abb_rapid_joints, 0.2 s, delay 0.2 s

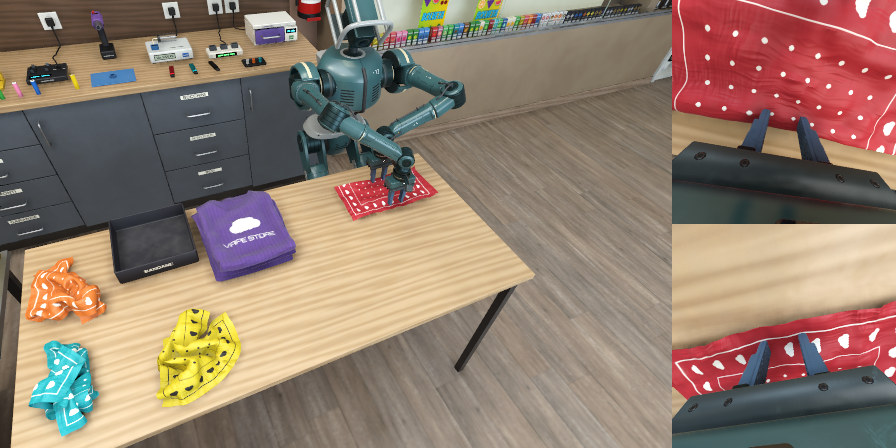R joints 100 4 -124 78 -71 61 66, 483 -1 21, 0 -1 -100, 0 -100 1, 40. L joints 98 11 -117 111 88 -64 98, 336 2 20, 0 0 -100, -1 -100 0, 39. Torso joints 352. Base. Camera 1435 -786 1102, -61 34 -72, 43 90 6
T_ROB_R: MoveAbsJ [100.1,3.5,-124.1,77.6,-71.0,61.1,66.2], vmax, fine, tool0;
T_ROB_R: g_MoveTo 40.4;
T_ROB_L: MoveAbsJ [98.2,10.9,-116.8,111.2,88.3,-63.7,98.3], vmax, fine, tool0;
T_ROB_L: g_MoveTo 38.9;
Set_torso [352.1];
Set_base [0.0,0.0,0.0];

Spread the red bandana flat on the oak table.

T_ROB_R: MoveAbsJ [99.0,3.2,-124.6,76.9,-71.7,60.1,66.3], vmax, fine, tool0;
T_ROB_R: g_MoveTo 36.4;
T_ROB_L: MoveAbsJ [97.1,10.6,-117.7,110.4,87.4,-62.7,98.6], vmax, fine, tool0;
Set_base [0.0,-0.1,0.0];
